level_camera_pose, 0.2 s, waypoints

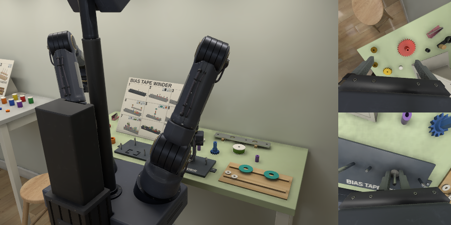R 74 637 1078, 0 100 0, 99 0 -15, 22. L -431 511 1434, 0 100 1, 86 0 52, 110. Base. Camera 663, -1 37 93, 100 2 0
R518659520500600500599500485022 L392628609500600501586500552110 B500500500

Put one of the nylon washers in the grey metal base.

R518659519500600500599500485033 L392628609500600500586500551110
